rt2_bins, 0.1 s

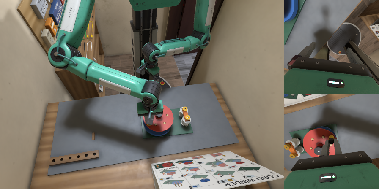R 570 -149 156, 8 -2 -100, -12 -99 1, 17. L 297 -71 122, 0 0 -100, -91 -41 0, 110. Base. Camera 872 -261 851, -54 14 -83, 24 97 0

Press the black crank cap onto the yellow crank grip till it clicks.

0 128 128 128 128 128 128 254 127 128 128 128 128 128 0 128 128 128
